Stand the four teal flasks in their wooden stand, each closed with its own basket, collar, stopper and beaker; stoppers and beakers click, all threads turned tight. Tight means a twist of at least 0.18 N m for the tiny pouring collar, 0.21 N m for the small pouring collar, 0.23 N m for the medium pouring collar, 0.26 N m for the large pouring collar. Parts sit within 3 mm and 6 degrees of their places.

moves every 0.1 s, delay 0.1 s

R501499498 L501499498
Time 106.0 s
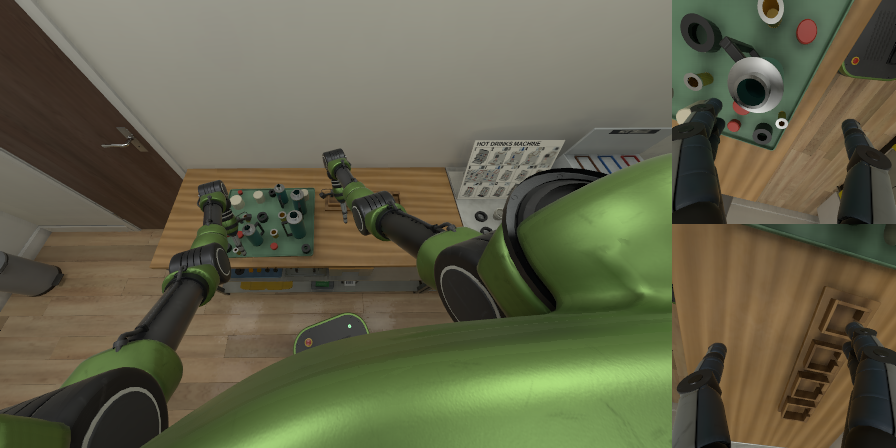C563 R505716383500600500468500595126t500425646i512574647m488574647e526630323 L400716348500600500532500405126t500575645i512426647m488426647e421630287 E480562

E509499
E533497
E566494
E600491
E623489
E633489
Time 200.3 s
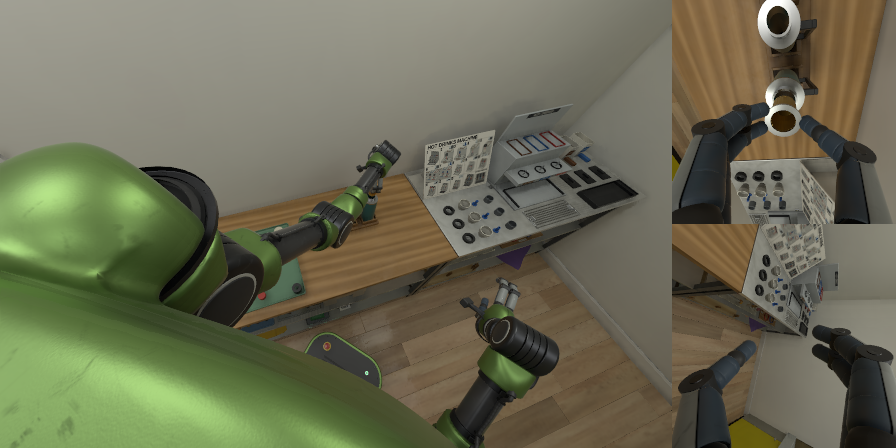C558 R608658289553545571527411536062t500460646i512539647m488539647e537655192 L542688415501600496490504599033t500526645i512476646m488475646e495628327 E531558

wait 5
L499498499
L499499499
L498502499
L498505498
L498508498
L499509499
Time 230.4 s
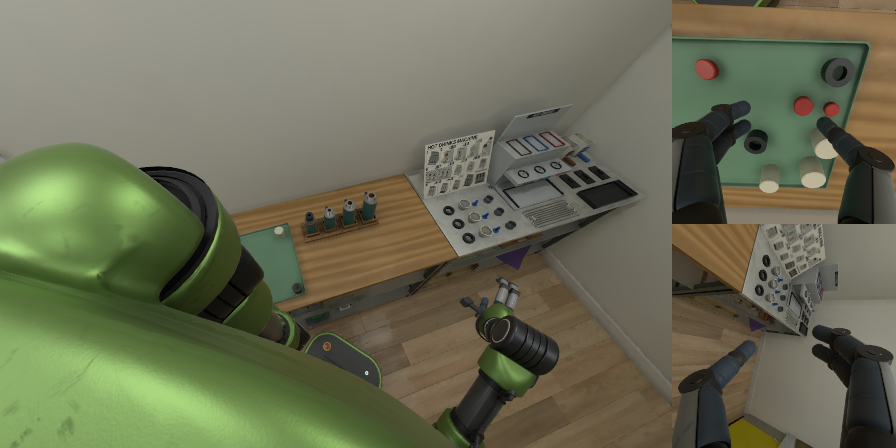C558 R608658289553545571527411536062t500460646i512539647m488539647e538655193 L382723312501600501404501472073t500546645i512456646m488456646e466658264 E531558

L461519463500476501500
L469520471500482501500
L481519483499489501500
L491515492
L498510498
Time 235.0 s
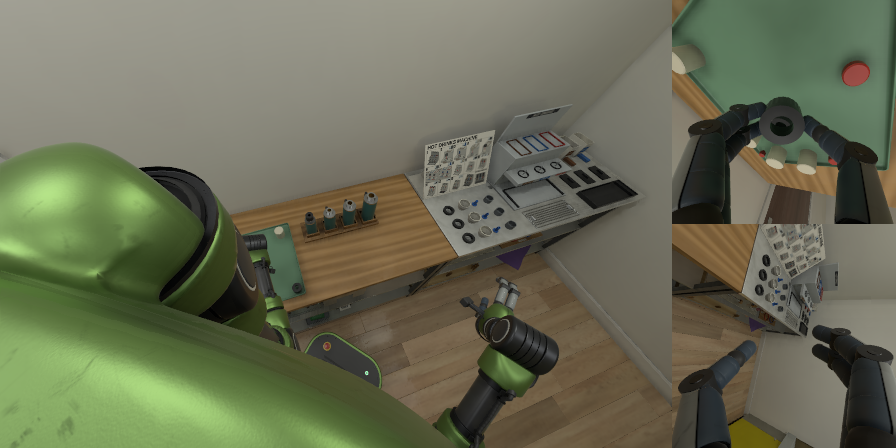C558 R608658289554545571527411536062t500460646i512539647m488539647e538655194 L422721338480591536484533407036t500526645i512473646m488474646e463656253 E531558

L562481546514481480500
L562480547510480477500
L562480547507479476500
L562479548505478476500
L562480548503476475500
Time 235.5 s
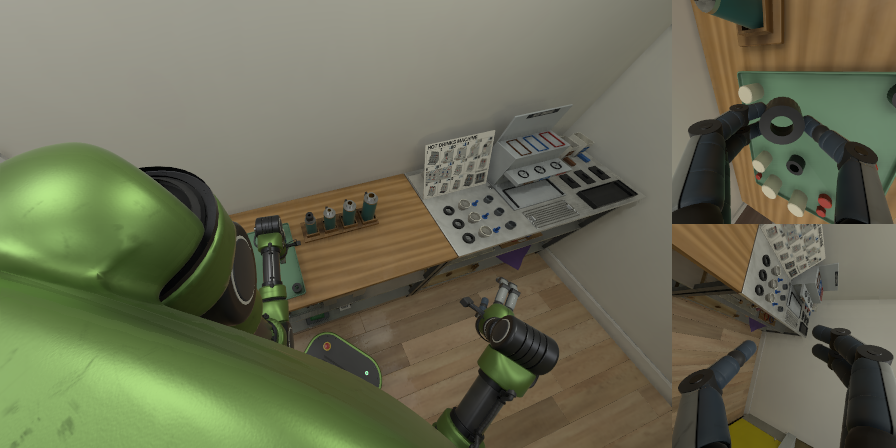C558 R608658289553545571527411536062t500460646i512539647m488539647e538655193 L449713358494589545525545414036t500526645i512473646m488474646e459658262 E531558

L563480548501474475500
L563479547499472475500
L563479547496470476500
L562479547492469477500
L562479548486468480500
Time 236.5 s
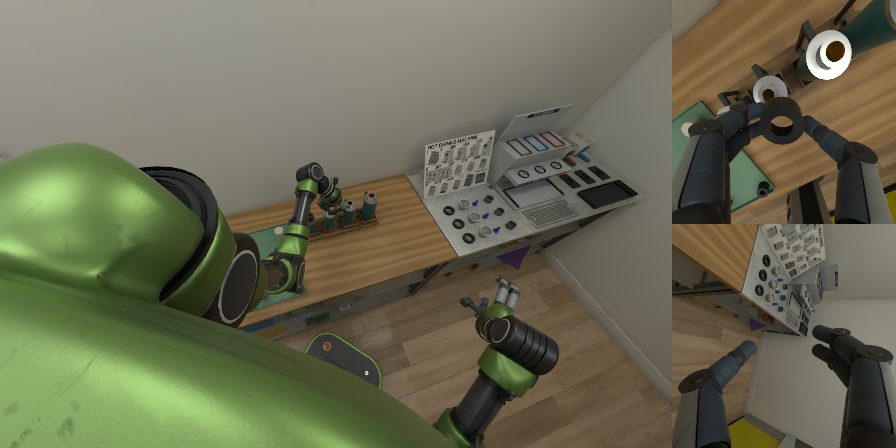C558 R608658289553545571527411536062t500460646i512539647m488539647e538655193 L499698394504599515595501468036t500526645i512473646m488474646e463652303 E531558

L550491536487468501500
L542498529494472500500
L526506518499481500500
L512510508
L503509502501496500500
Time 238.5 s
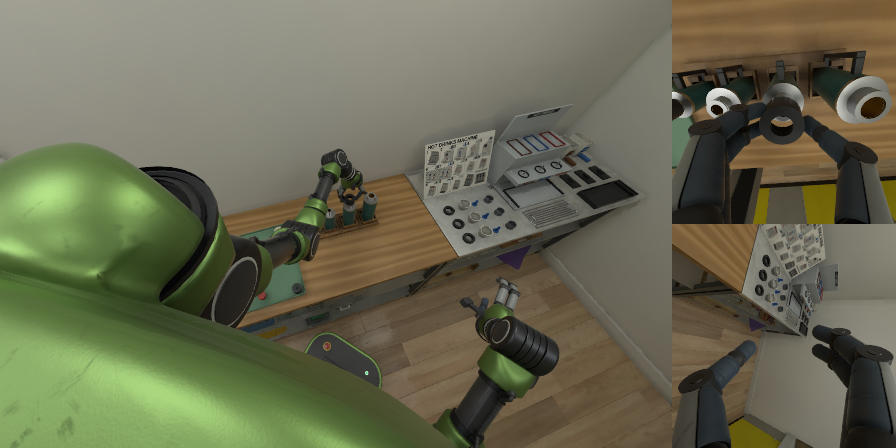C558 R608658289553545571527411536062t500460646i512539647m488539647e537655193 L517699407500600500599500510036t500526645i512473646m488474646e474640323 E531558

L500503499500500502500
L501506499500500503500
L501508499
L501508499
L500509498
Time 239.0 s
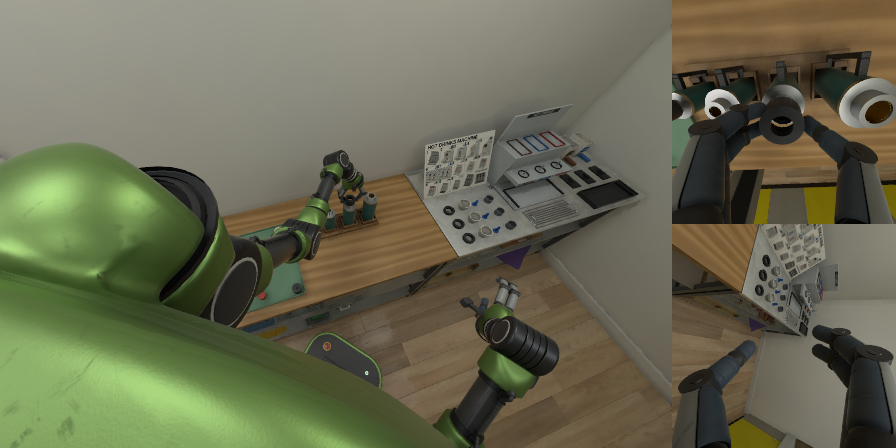C558 R608658289553545571527411536062t500460646i512539647m488539647e537655193 L517702407497600500599503510036t500526645i512473646m488474646e475640323 E531558

L500509499
L499508499
L499506499500503500500
L499503498500518500500
L500501498500535500500
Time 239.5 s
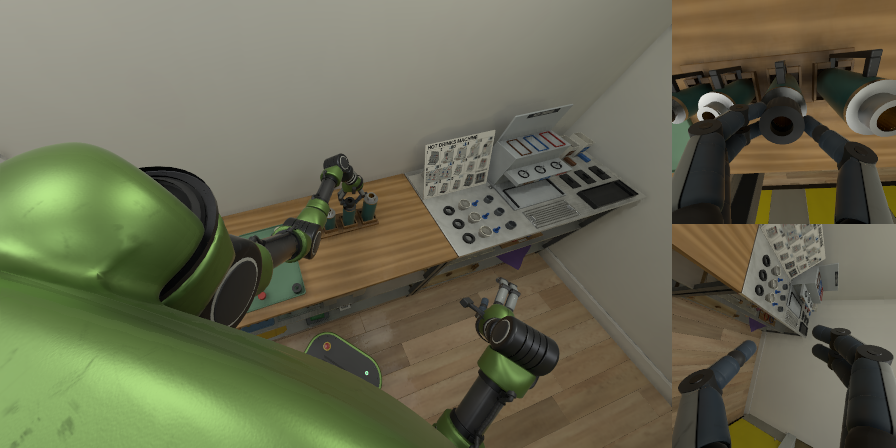C558 R608658289553545571527411536062t500460646i512539647m488539647e537655193 L517705407497600500600503504036t500526645i512473646m488474646e475639324 E531558

L499501498500547500500
L499501498500552500500
L499501498500553500500
L499500497499550500500
L499500497499535500500
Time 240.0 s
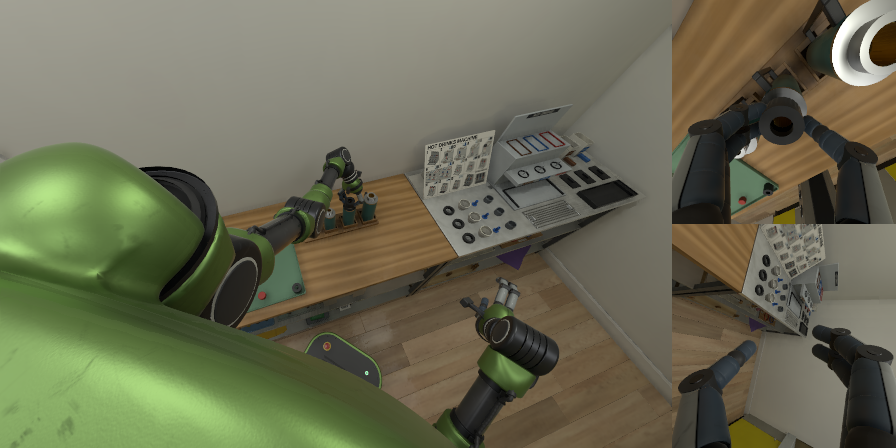C558 R608658289553545571527411536062t500460646i512539647m488539647e537655193 L517705407498600503581503442036t500526645i512473646m488474646e478629335 E531558

L499500497499519500500
hold
hold
hold
L500500498t500490497i500510497m500509497
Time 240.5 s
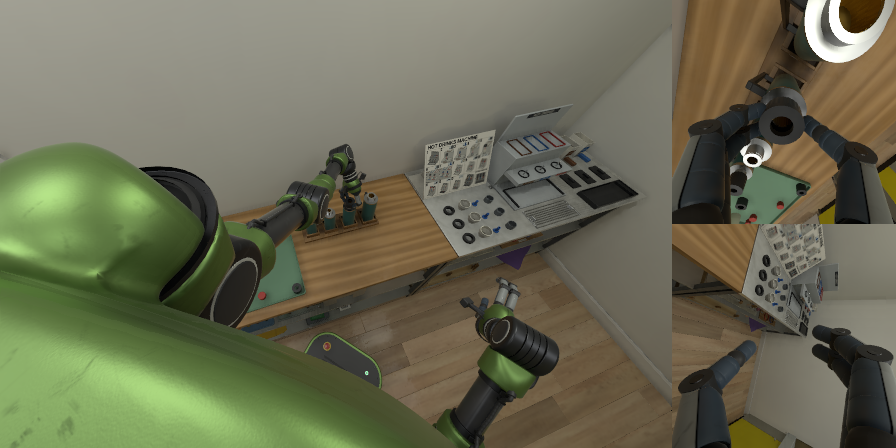C558 R608658289553545571527411536062t500460646i512539647m488539647e537655193 L517705407499600502565502424036t500526645i512473646m488474646e481621341 E531558

L500499498t500496499i500504499m500503499
L500497498t500501500i500499500m500499500
L499494498t500502500i500498500m500498500
L499486498t500503500i500497500m500497500
L498479496t500504500i500496500m500496500
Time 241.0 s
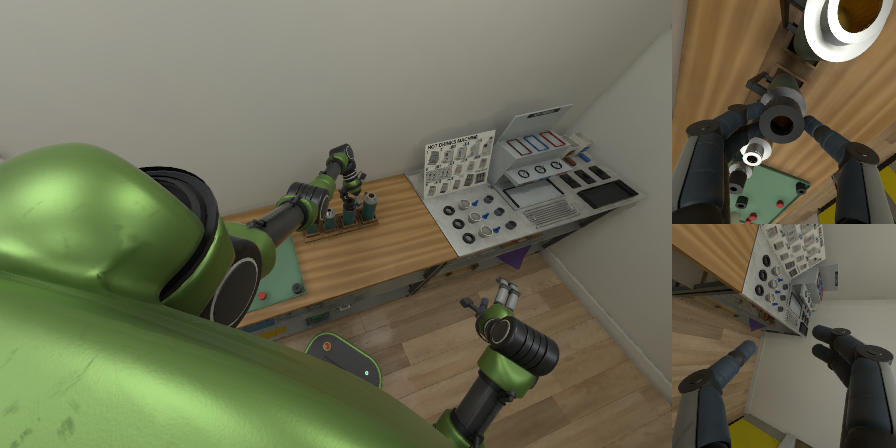C558 R608658289553545571527411536062t500460646i512539647m488539647e537655192 L517704406499600502565502424040t500528645i512471647m488472646e480622340 E531558

L491482486502499499500t500512500i500489500m500489500
L482490472503498499500i500491500
L471501458506497498500
L464509446509497496500
L459518438509496496500
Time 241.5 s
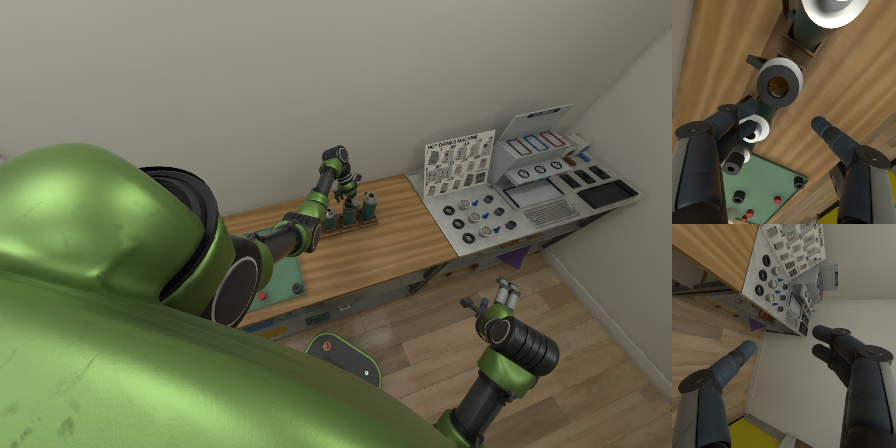C558 R608658289553545571527411536062t500460646i512539647m488539647e537655192 L510700397501600507567505426061t500540645i512461647m488461646e475637327 E531558

L457522436506496497500
L457524437502495499500
L458526438500495500500
L459526438499494500500
L459526438499493500500
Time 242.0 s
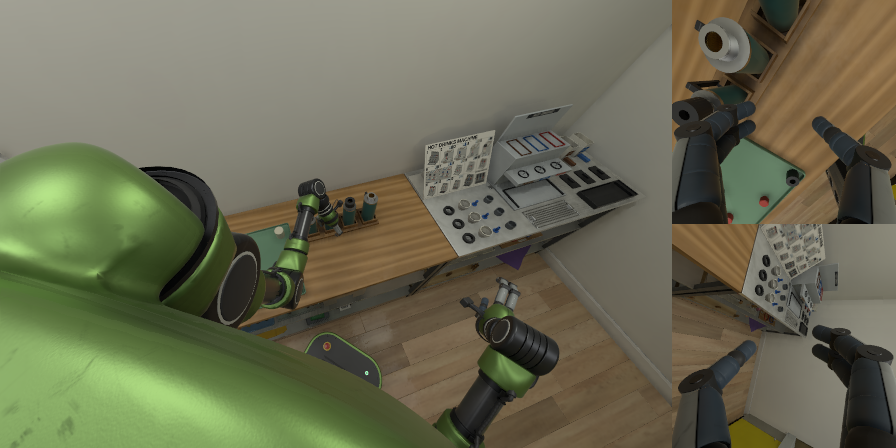C558 R608658289553545571527411536062t500460646i512539647m488539647e538655193 L490711369504599514572507431062t500540645i512461646m488461646e461656288 E531558

L458525438498492500500
L458526438496492501500
L458526439494491501500
L459526440493489502500
L460527441492487501500
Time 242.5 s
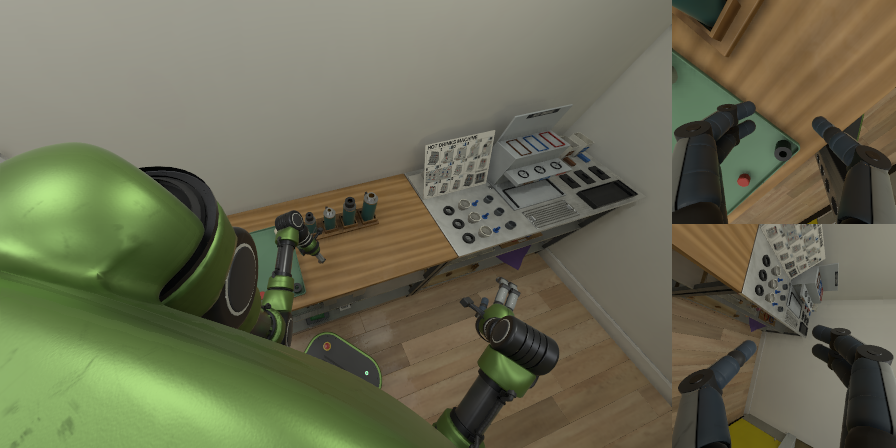C558 R608658289553545571527411536062t500460646i512539647m488539647e538655193 L472722343502600508581503441062t500540645i512461646m488461646e458658263 E531558

L461528442492486501500
L466529449494486501500
L473529459496488501500
L483526473498491501500
L491521486
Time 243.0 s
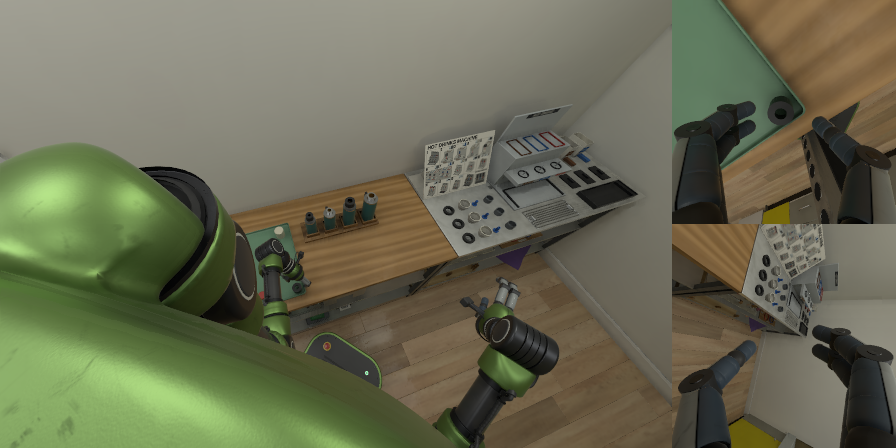C558 R608658289553545571527411536062t500460646i512539647m488539647e538655194 L458733324501600501590500456062t500540645i512461646m488461646e462656251 E531558

L497514495
hold
L500503500
hold
hold
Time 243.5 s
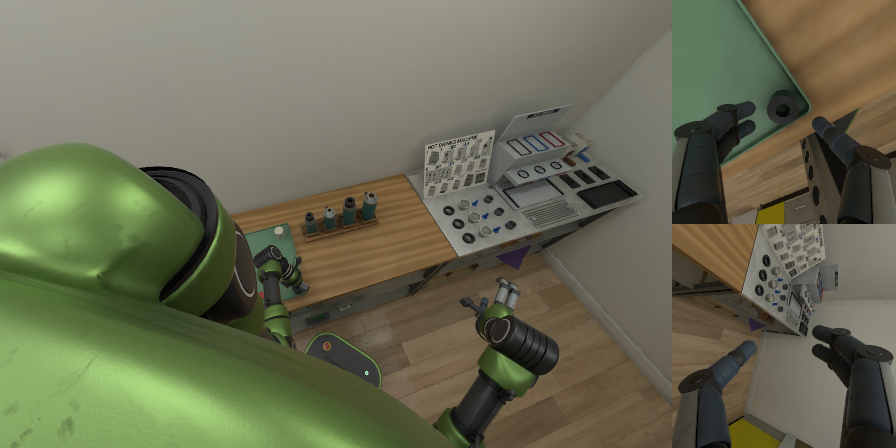C558 R608658289553545571527411536062t500460646i512539647m488539647e538655193 L457738321500600500591500459062t500540645i512461646m488461646e464656250 E531558

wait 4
L500500500
L500501501
hold
hold
hold
L499506500t500495500i500505500m500505500
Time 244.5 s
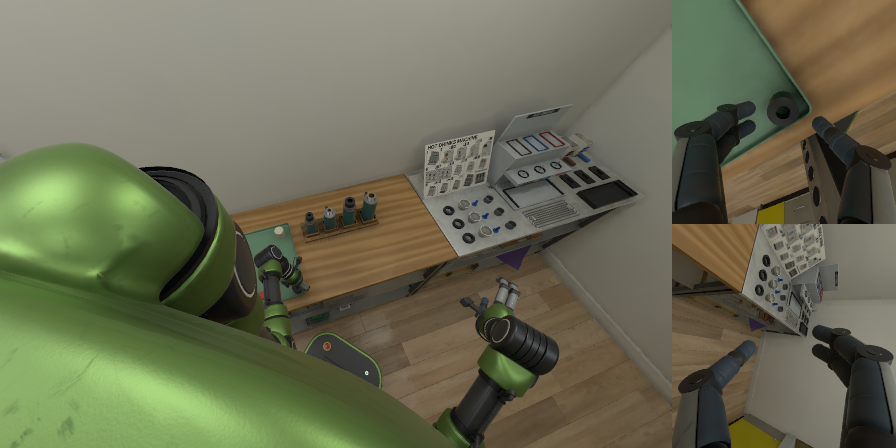C558 R608658289553545571527411536062t500460646i512539647m488539647e538655193 L457739322500600500591500459062t500540645i512461646m488461646e463656250 E531558

L499512500
L499518500t500495500i500505500m500505500
L500518500t500495500i500505500m500505500
L500515500t500499500i500501500m500501500
L500510499t500492499i500506499m500506499
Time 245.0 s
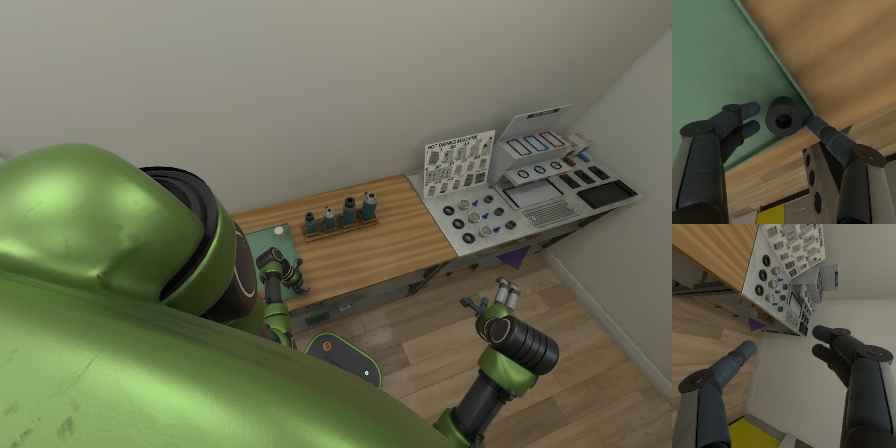C558 R608658289553545571527411536062t500460646i512539647m488539647e538655193 L457745322500600500591500459051t500534645i512467647m488466647e463656252 E531558

L499505499t500498500i500503500m500503500
L499504499t500490499i500507499m500507499
Lt500480495i500514497m500514497
Lt500475492i500518495m500518495
Lt500505502i500496501m500496501
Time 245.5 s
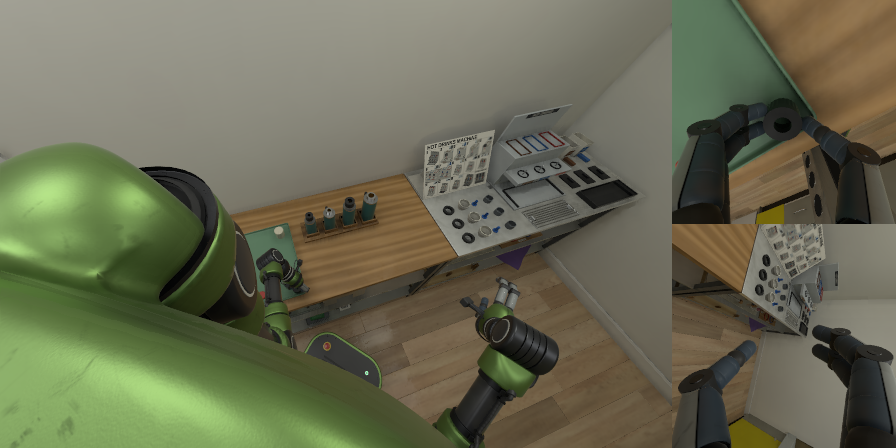C558 R608658290553545571527411536062t500460646i512539647m488539647e537655194 L457746322501600500591499459032t500524643i512475645m488475645e462656253 E531558

Lt500509503i500493502m500492502
Lt500503503i500498502m500497502
Lt500493499i500505500m500506500
Lt500486496i500512497m500513497
Lt500484495i500513497m500513497
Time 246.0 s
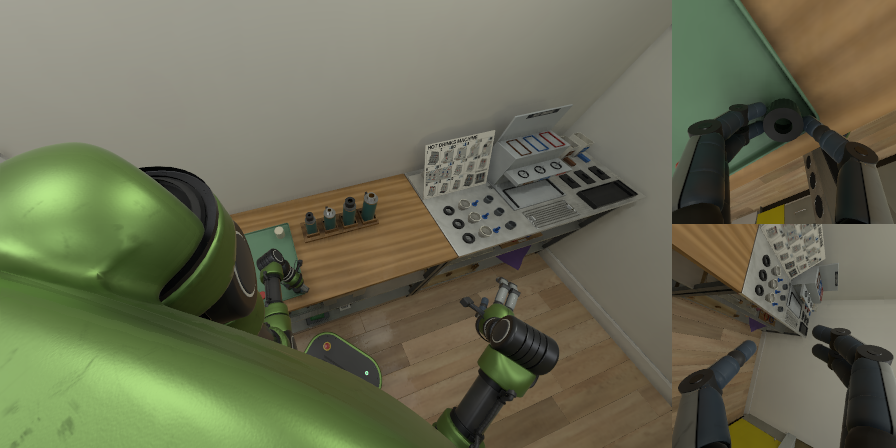C558 R608658289553545571527411536062t500460646i512539647m488539647e538655193 L457747322500600500591500459033t500525645i512475646m488476646e463656253 E531558

Li500513497m500511497
hold
hold
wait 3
L500499500
L500493500
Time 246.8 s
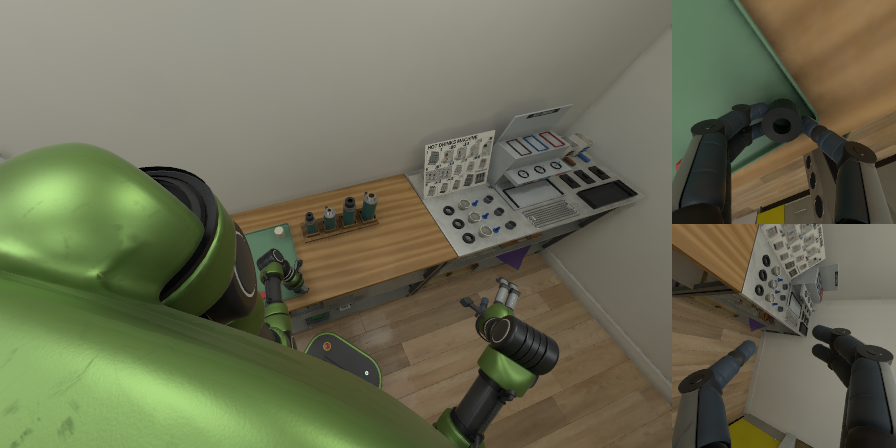C558 R608658289553545571527411536062t500460646i512539647m488539647e538655193 L457747322500600500591500459031t500524644i512475646m488477646e463656253 E531558

L501485502500498500500
L505476510500495500500
L510469522500491500500
L517464538500487500500
L522461551500484500500
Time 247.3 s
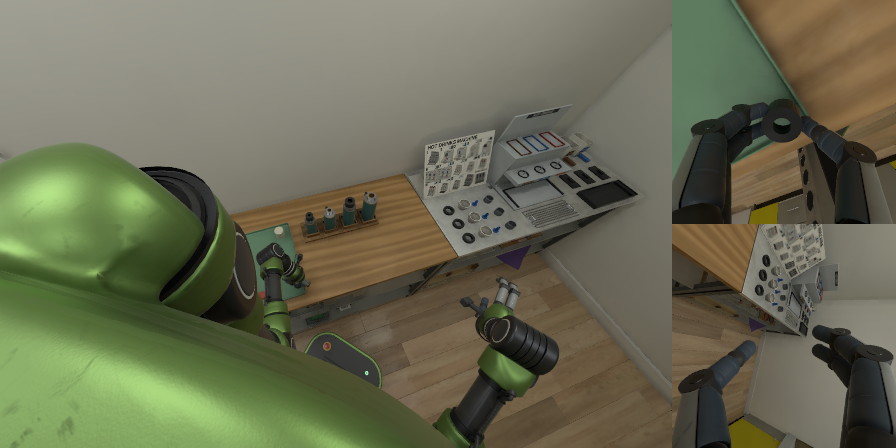C558 R608658289553545571527411536062t500460646i512539647m488539647e538655194 L460737329499600500595500467031t500524644i512475646m488477646e461657254 E531558

L526461560500481500500
L527463563500479499500
L528464564500477499500
L529464564501476499500
L529464564501476499500
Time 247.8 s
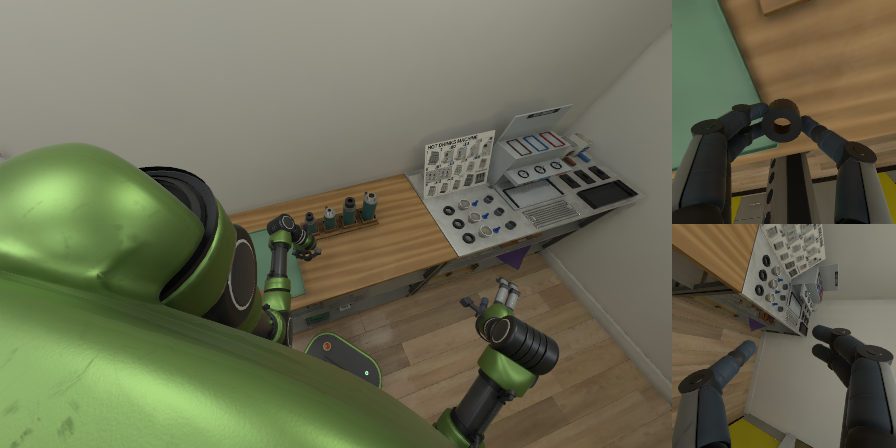C558 R608658289553545571527411536062t500460646i512539647m488539647e538655193 L471722352499600499600501495031t500524644i512475646m488477646e458658266 E531558

L529464563501475499500
L528465564501474499500
L528466563501474500500
L529467564501474500500
L528470561501475500500
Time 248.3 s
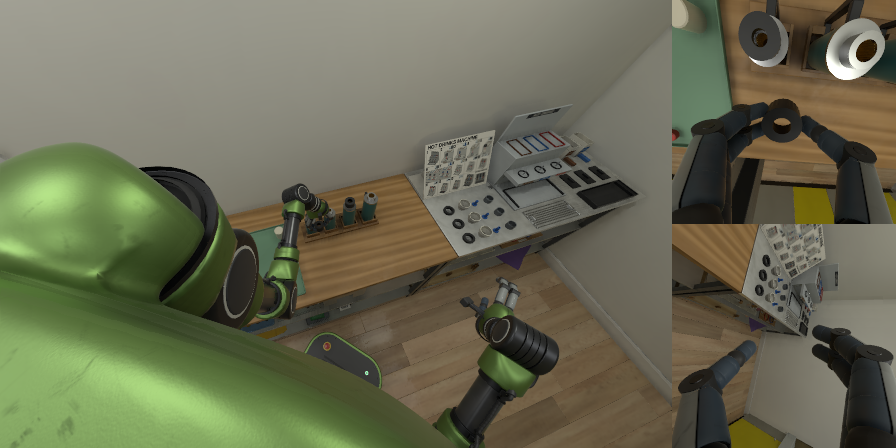C558 R608658289553545571527411536062t500460646i512539647m488539647e538655193 L485706384499600499593501536031t500524644i512475646m488477646e460656292 E531558

L525478554501477499500
L520488543501481499500
L512500526501488500500
L505507511
L501508501
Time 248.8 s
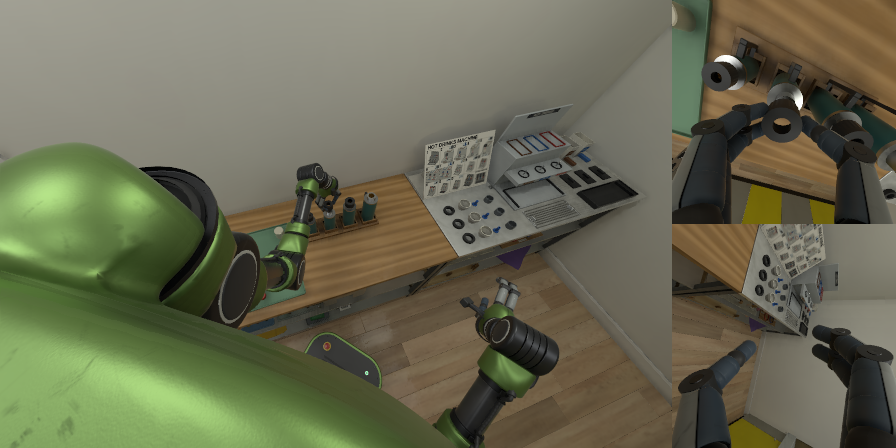C558 R608658289553545571527411536062t500460646i512539647m488539647e537655193 L493701400500600499581501558031t500524644i512475646m488477646e463651305 E531558

L499504499
L499502499
hold
hold
hold
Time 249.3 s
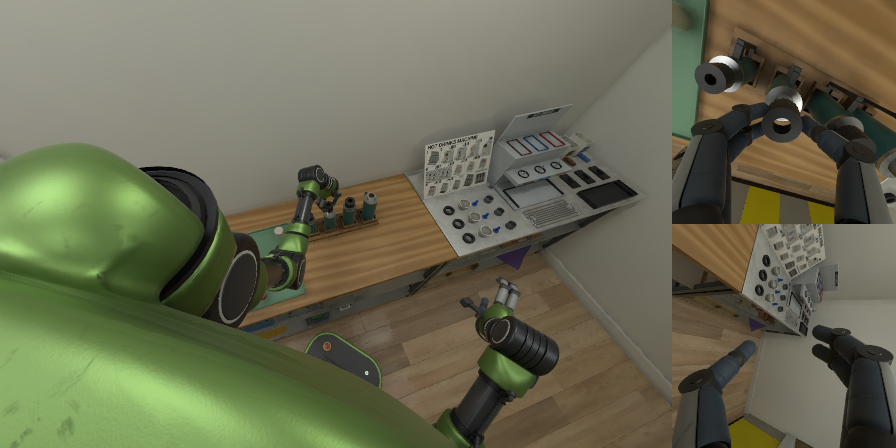C558 R608658289553545571527411536062t500460646i512539647m488539647e537655193 L493703401500600500581500558031t500524644i512475646m488477646e464651305 E531558

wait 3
L500499498
L500499497
hold
L500499498
hold
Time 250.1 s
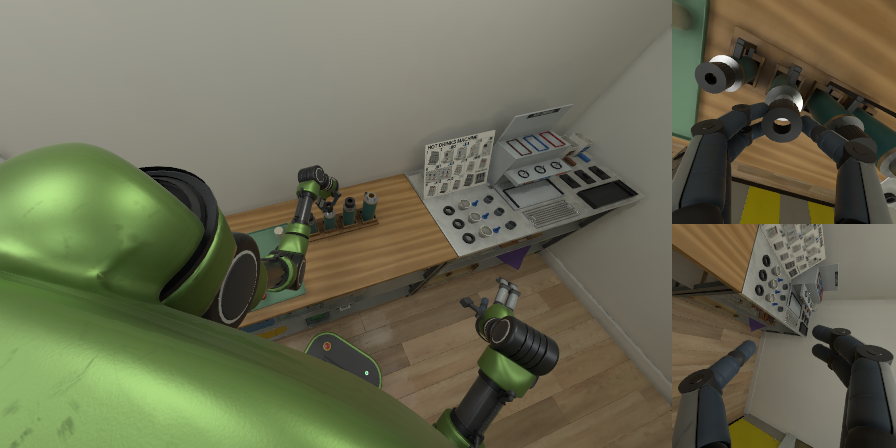C558 R608658289553545571527411536062t500460646i512539647m488539647e537655193 L493703400500600500581500558031t500524644i512475646m488477646e464651305 E531558

hold
L501502499500500502500
L502506499499500503500
L502509499499500503500
L501509499t500488497i500513496
L500509499
L500509499
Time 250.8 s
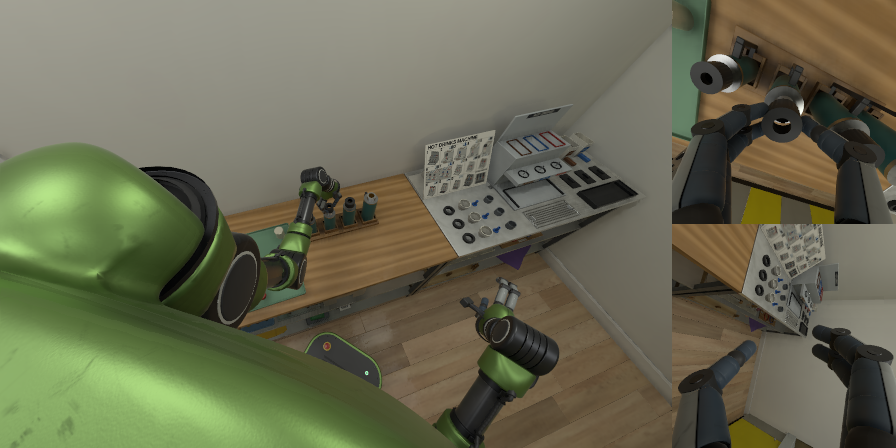C558 R608658289553545571527411536062t500460646i512539647m488539647e537655193 L493706400497600499581503558031t500524644i512475646m488477646e464651306 E531558

L500508499
L500506499501503500500
L500503498500521500500
L499501498500541500500
L499501497500556500500
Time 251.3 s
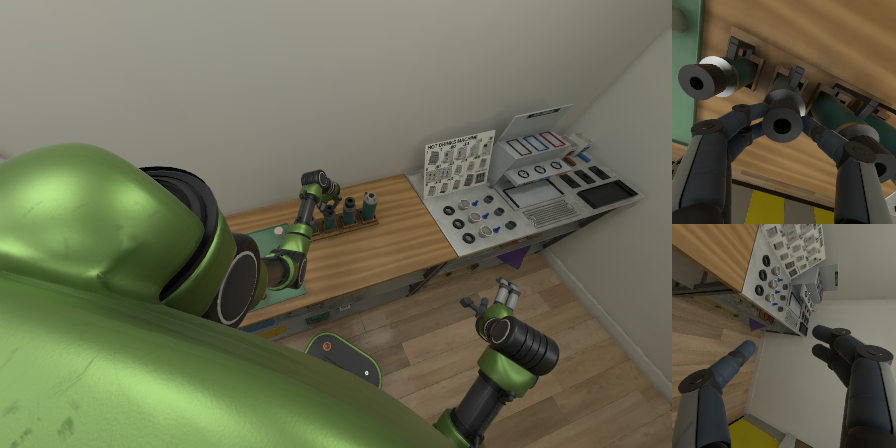C558 R608658289553545571527411536062t500460646i512539647m488539647e538655193 L494709400496600500585503553031t500524645i512476646m488477646e464651306 E531558

L499501497500561500500
L500501497499563500500
L499500498499559500500
L499500498499542499500
hold
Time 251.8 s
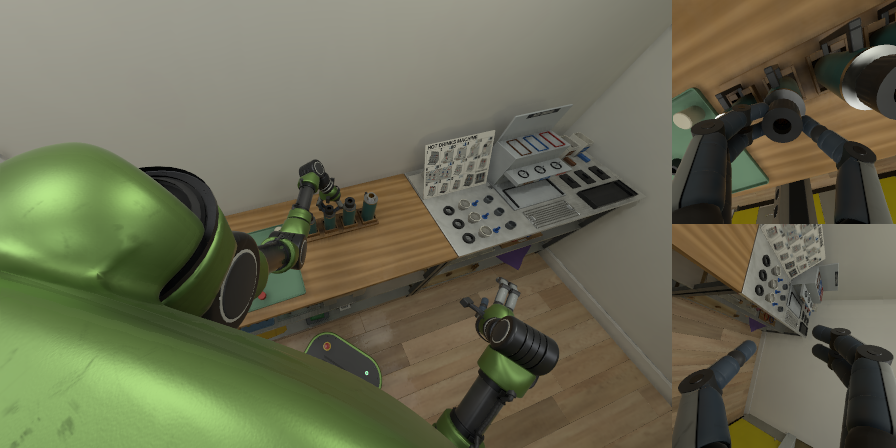C558 R608658289553545571527411536062t500460646i512539647m488539647e538655193 L493709400497600503595504468031t500524644i512476646m488477646e465644319 E531558

L500500498
L500500498
L500500498500500501500
hold
hold
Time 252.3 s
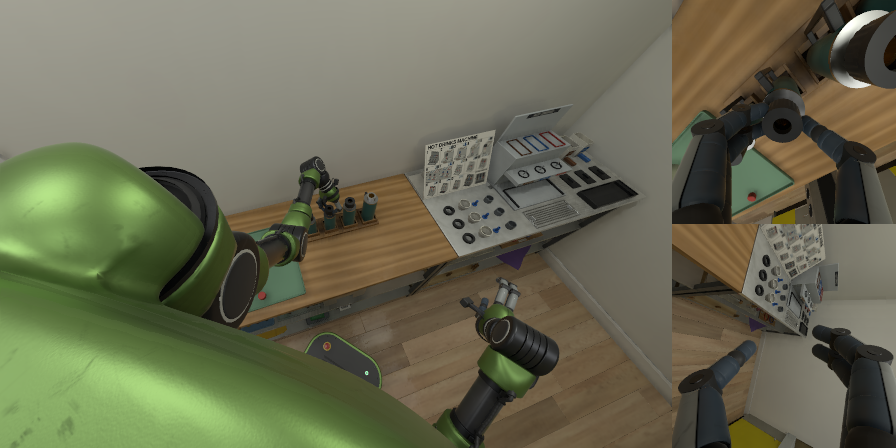C558 R608658289553545571527411536062t500460646i512539647m488539647e537655193 L493709400499600503587503451031t500524645i512476646m488477646e466642322 E531558

Lt500491497i500509497m500507498
L500499499t500497499i500503499m500502499
L500497499t500501500i500499500m500499500
L500494499t500502500i500498500m500498500
L499487499t500503500i500497500m500497500
L497479498t500504500i500496500m500496500
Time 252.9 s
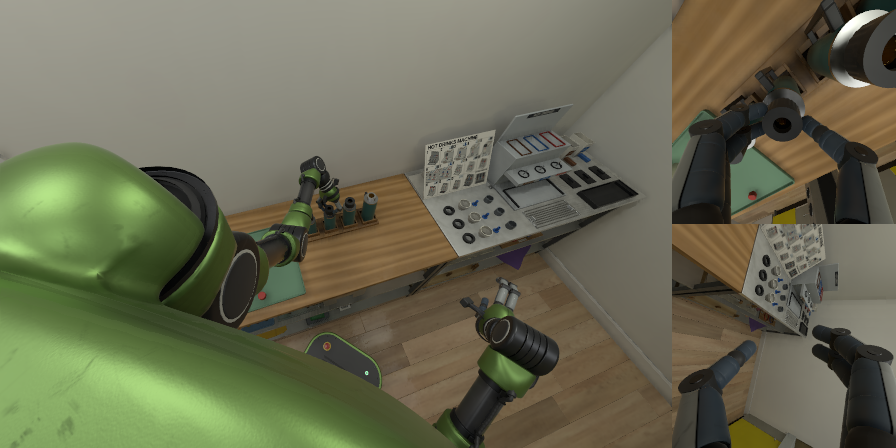C558 R608658289553545571527411536062t500460646i512539647m488539647e537655193 L493708399498600503587503451036t500526645i512473646m488475646e466642321 E531558

L484479490500498500500t500512500i500488500m500488500
L469485482500496500500t500520501i500481500m500480501
L451496473499493500500t500518501i500483500m500481501
L441504468499491499500
L436511464499490499500t500505500
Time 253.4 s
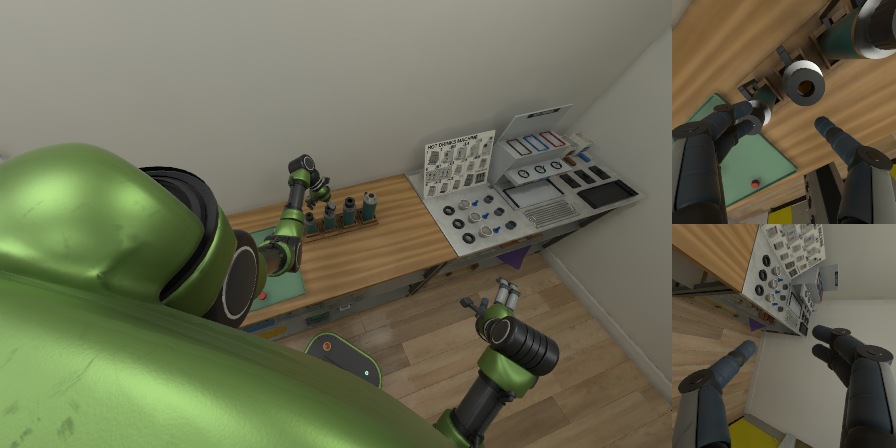C558 R608658289553545571527411536062t500460646i512539647m488539647e537655193 L481703394498600503590503456072t500545646i512456647m488456647e461646315 E531558

L435515463500489500500
L436517464500488500500i500499500
L436517464499487500500
L436517464499487500500
L436517464499486500500
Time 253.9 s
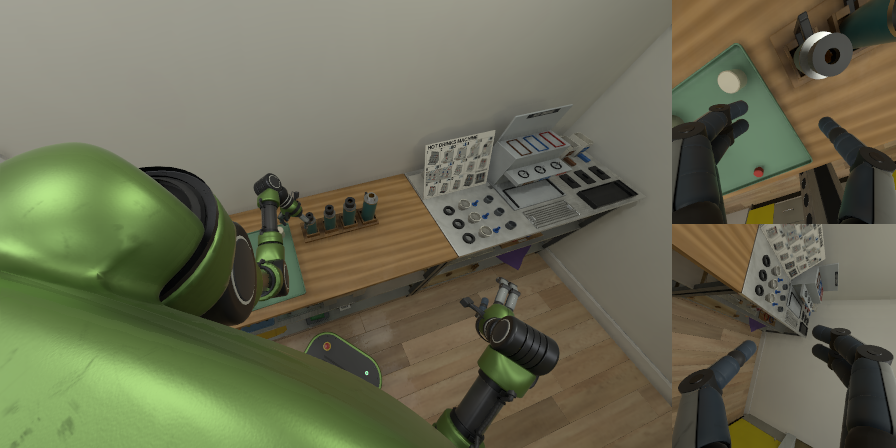C558 R608658289553545571527411536062t500460646i512539647m488539647e538655193 L453709379499600502596501472078t500548646i512453646m488453647e453653299 E531558

L436517464500485500500
L436517464500484500500
L436517464499483501500
L436517464499483501500
L436518464499483501500
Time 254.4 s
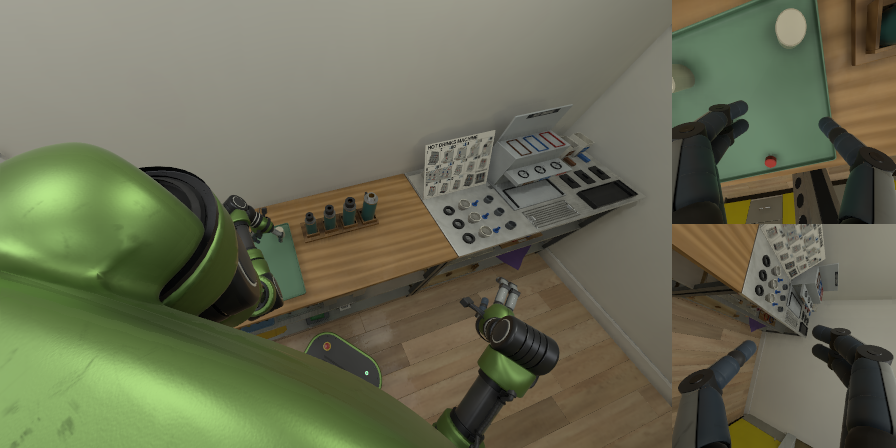C558 R608658289553545571527411536062t500460646i512539647m488539647e538655193 L425717364500600501600500496078t500548646i512453646m488453647e448656289 E531558

L436518464500483500500
L437519466500483500500
L441521467499484500500
L452522473499487501500
L464522479499491501500
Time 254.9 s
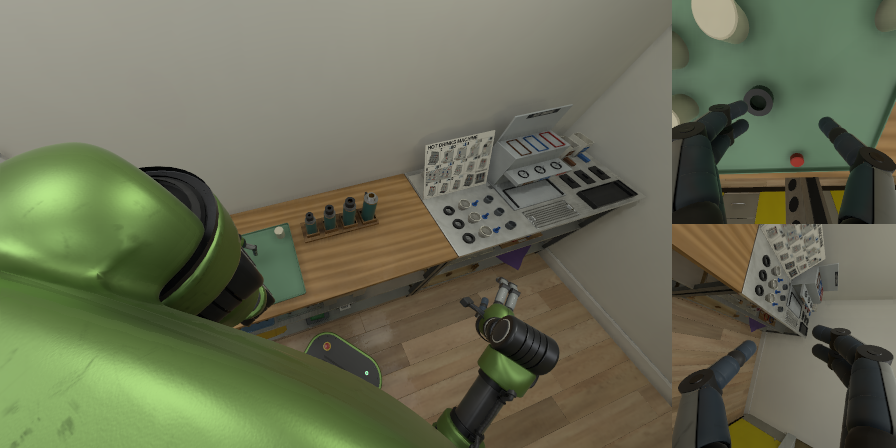C558 R608658289553545571527411536062t500460646i512539647m488539647e538655193 L398726350501600500598499521078t500548646i512453646m488453647e442655287 E531558

L479520488500495501500
L490516494
L498510498
hold
hold
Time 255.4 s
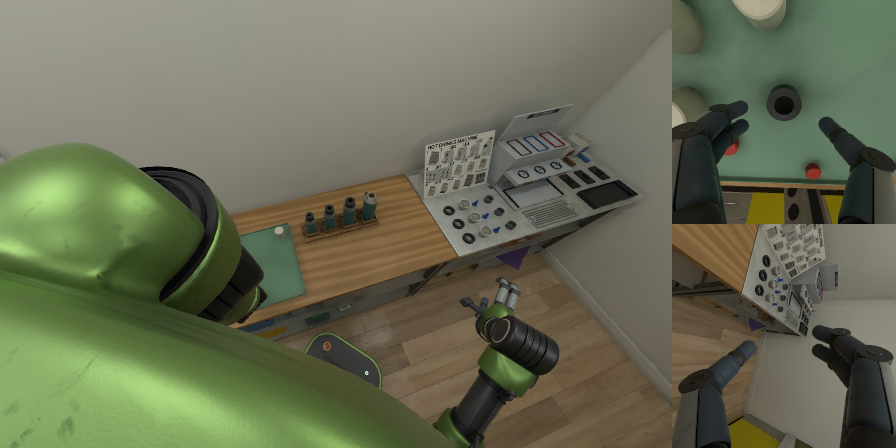C558 R608658289553545571527411536062t500460646i512539647m488539647e538655193 L390734346500600500596500527078t500548646i512453646m488453647e437654288 E531558

hold
hold
L500500499
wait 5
L501499500
hold
hold
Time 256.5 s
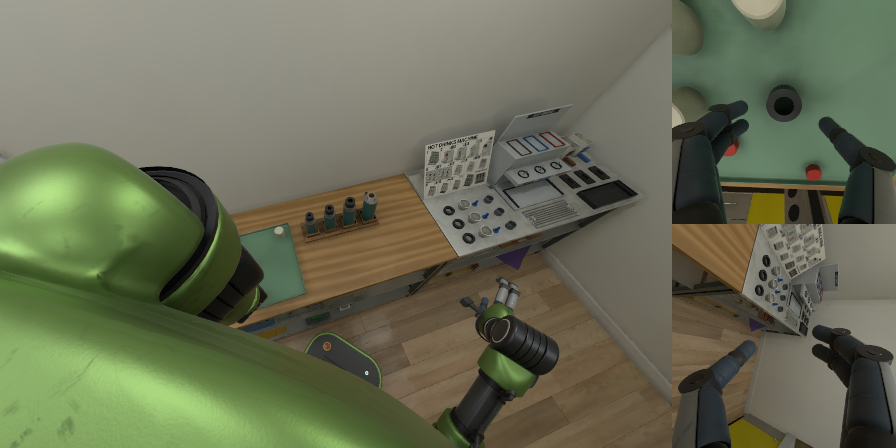C558 R608658289553545571527411536062t500460646i512539647m488539647e538655193 L390734346500600500596500527078t500548646i512453646m488453647e437654288 E531558

hold
L501507499t500496500i500504500m500503500
L501515499t500495500i500505500m500504500
L501520499i500505500
L500521500t500495500i500505500m500504500
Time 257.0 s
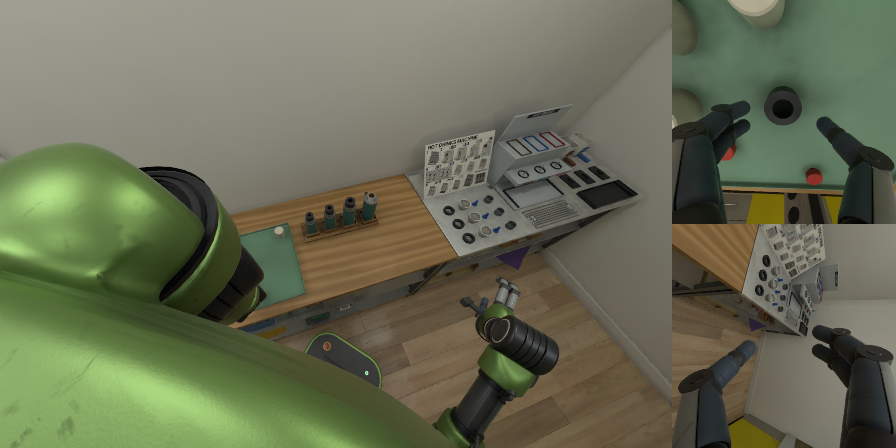C558 R608658289553545571527411536062t500460646i512539647m488539647e538655193 L390738346500600500596500527071t500544646i512457646m488456647e435654289 E531558

L500520500t500495500i500505500m500504500
L501519499t500495500i500505500m500504500
L501514499t500495500i500505500m500505500
L501509499t500495500i500505500m500505500
L500505499t500495500i500505500m500505500
